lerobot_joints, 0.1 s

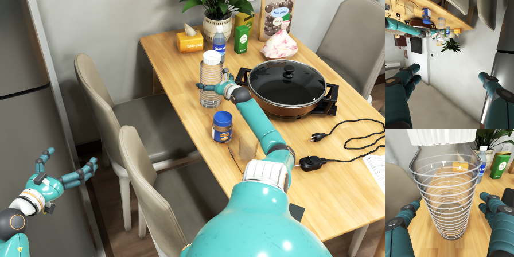R joints 12 53 45 68 -140 30 -86, 424 -873 883, 69 -64 -34, -69 -73 -1, 115, tips 0 -67 145, 12 65 147, -12 65 147. L joints 80 35 -29 92 -70 49 52, 534 -105 1131, 3 -100 -9, 100 3 0, 112, tips 0 65 146, 12 -64 147, -12 -64 147. Torso joints 422. Camera -60 474 1955, 29 -67 -68, -92 -39 0
{"right_j1.pos": 11.6, "right_j2.pos": 53.4, "right_j3.pos": 45.3, "right_j4.pos": 68.5, "right_j5.pos": -139.7, "right_j6.pos": 30.5, "right_j7.pos": -86.1, "right_grip.pos": 91, "right_thumb_x.pos": 0.0, "right_thumb_y.pos": -67.2, "right_thumb_z.pos": 145.3, "right_index_x.pos": 11.5, "right_index_y.pos": 64.8, "right_index_z.pos": 147.1, "right_middle_x.pos": -11.5, "right_middle_y.pos": 65.2, "right_middle_z.pos": 146.5, "left_j1.pos": 80.1, "left_j2.pos": 34.9, "left_j3.pos": -28.8, "left_j4.pos": 92.5, "left_j5.pos": -70.4, "left_j6.pos": 48.5, "left_j7.pos": 52.0, "left_grip.pos": 89, "left_thumb_x.pos": 0.0, "left_thumb_y.pos": 65.5, "left_thumb_z.pos": 145.5, "left_index_x.pos": 11.5, "left_index_y.pos": -64.0, "left_index_z.pos": 146.6, "left_middle_x.pos": -11.5, "left_middle_y.pos": -64.2, "left_middle_z.pos": 146.5, "t1.pos": 422.4}

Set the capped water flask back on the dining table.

{"right_j1.pos": 5.5, "right_j2.pos": 50.8, "right_j3.pos": 50.4, "right_j4.pos": 81.3, "right_j5.pos": -142.8, "right_j6.pos": 37.6, "right_j7.pos": -80.5, "right_grip.pos": 91, "right_thumb_x.pos": 0.0, "right_thumb_y.pos": -66.5, "right_thumb_z.pos": 145.7, "right_index_x.pos": 11.5, "right_index_y.pos": 65.3, "right_index_z.pos": 147.0, "right_middle_x.pos": -11.5, "right_middle_y.pos": 66.1, "right_middle_z.pos": 147.2, "left_j1.pos": 80.1, "left_j2.pos": 34.9, "left_j3.pos": -28.8, "left_j4.pos": 92.5, "left_j5.pos": -70.4, "left_j6.pos": 48.5, "left_j7.pos": 52.0, "left_grip.pos": 89, "left_thumb_x.pos": 0.0, "left_thumb_y.pos": 65.5, "left_thumb_z.pos": 145.3, "left_index_x.pos": 11.5, "left_index_y.pos": -63.7, "left_index_z.pos": 146.7, "left_middle_x.pos": -11.5, "left_middle_y.pos": -64.8, "left_middle_z.pos": 146.3, "t1.pos": 422.4}
